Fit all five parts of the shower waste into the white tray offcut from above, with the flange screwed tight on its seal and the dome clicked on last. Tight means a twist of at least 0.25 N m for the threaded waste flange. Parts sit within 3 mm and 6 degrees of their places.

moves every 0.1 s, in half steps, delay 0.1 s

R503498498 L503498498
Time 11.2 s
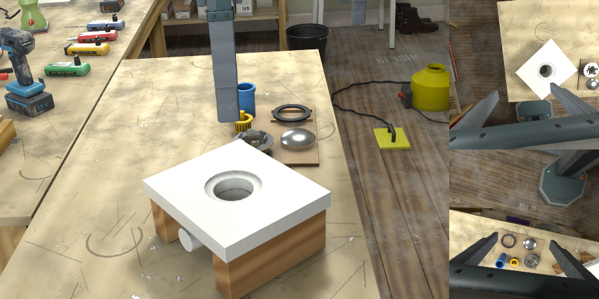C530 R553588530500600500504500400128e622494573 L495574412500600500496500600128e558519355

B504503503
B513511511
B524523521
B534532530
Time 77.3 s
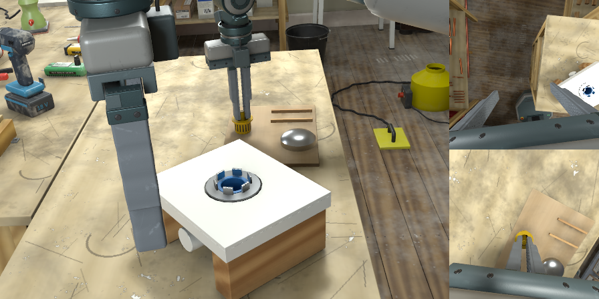C530 R496643533500600500597500523011e571540555 L477574357500600500480500598128e548518311

hold
R503480498
R502458496
R503424485
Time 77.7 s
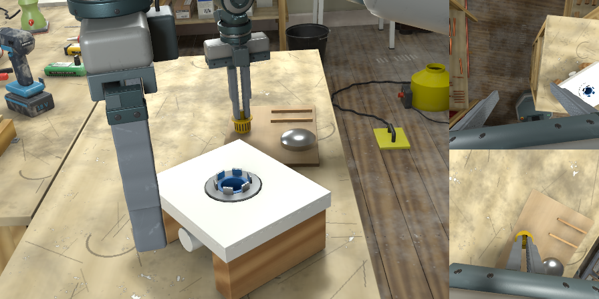C530 R496642533501600500597499523011e571540555 L477574357500600500480500598128e548518311

R502400471
R501388446e500466493
R501394421
R500412396500500500500
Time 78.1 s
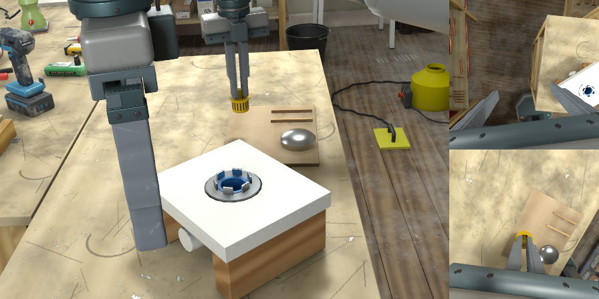C530 R496626528500600500597500523011e573536556 L477574357500600500480500598128e548518311

R499434378
R498454368
R499468362e436440440
R498476360e429446432
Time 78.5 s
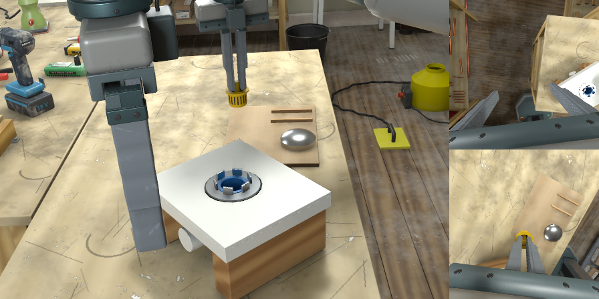C530 R495615507500600501597500523011e568526550 L477574357500600500480500598128e548518311

R497480359e429450428
R497482359e428450419
R499482358e430452414
R499482358e431456408
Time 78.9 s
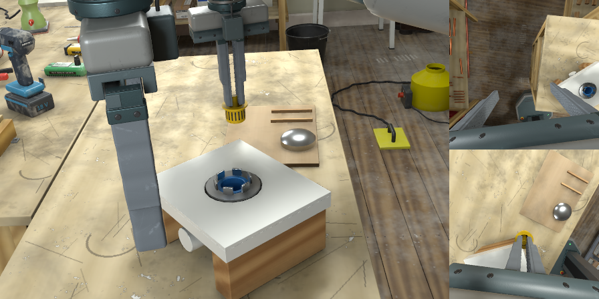C530 R494612483500600501597500523011e556516538 L477574357500600500480500598128e548518311

R499480358e432462405
R497482359e435464399
R497482361e439470397
R498488372498500501500e446476402
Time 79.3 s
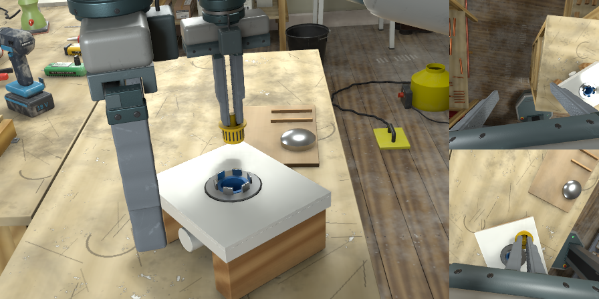C530 R493609456500600501597500523011e542507517 L477574357500600500480500598128e548518311

R500496387e452488412
R502508418
R502516448
R502514476
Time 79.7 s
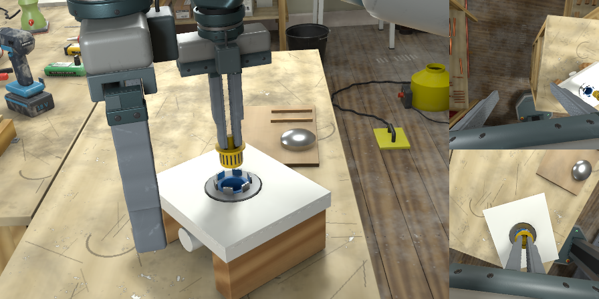C530 R493609441500600501597500523011e537505506 L477574357500600500480500598128e548518311

hold
hold
hold
hold
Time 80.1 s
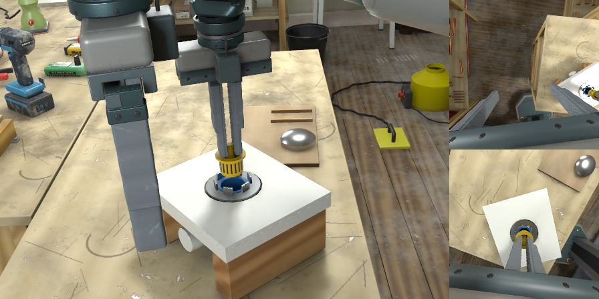C530 R493611439500600500597500523011e535505503 L477574357500600500480500598128e548518311

R502504499
R502512499
R503518501
R503520501
R502520499
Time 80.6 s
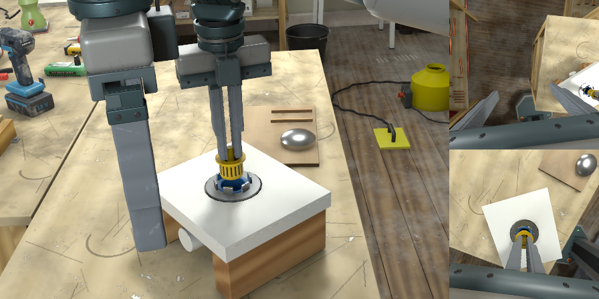C530 R493613439500600500597500523011e535506503 L477574357500600500480500598128e548518311

R503520498
R503520498
R503520498
R502526499
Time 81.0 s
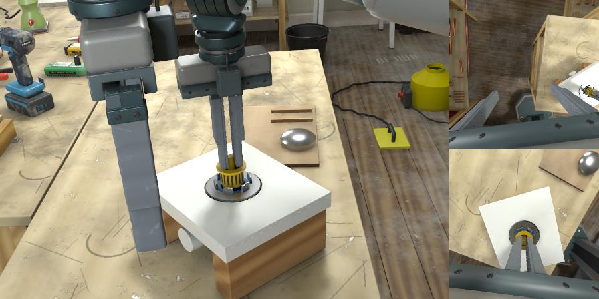C530 R493617440500600500597500523011e533508502 L477574357500600500480500598128e548518311

R502530499
R502530499e484526496
R503524498e485522495
R503514498
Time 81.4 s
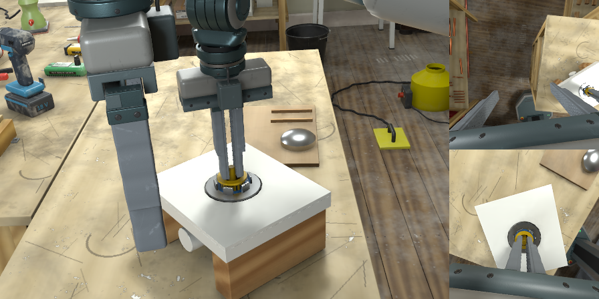C530 R493622440500600500597500523011e532510501 L477574357500600500480500598128e548518311

hold
hold
hold
R502498499500500500508
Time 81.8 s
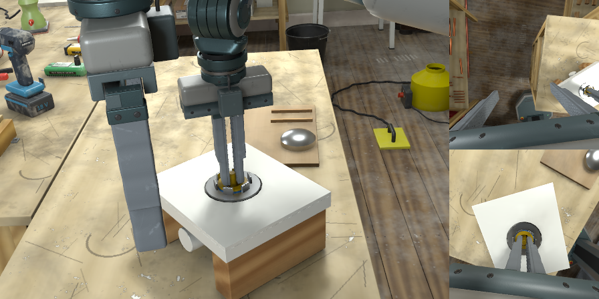C530 R493624440500600500597500523011e531511502 L477574357500600500480500598128e548518311

hold
hold
hold
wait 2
R503480498
